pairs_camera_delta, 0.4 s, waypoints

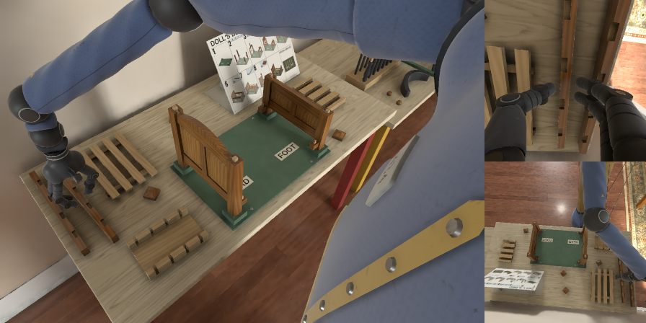R -509 102 1046, -5 67 74, -70 51 -50, 34, tips 0 -29 177, 15 28 178, -15 28 178. Base. Camera 1694, 2 -64 -77

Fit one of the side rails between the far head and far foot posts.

position x=-2 y=+16 z=+20 rotation rx=+0.5 ry=-0.4 rz=+0.3 grip=-1 thumb thumb_x=+0 thumb_y=+0 thumb_z=+0 index index_x=+0 index_y=-1 index_z=+0 middle middle_x=+0 middle_y=+0 middle_z=+0 | base forward=+0 left=+0 turn_left=+0.0
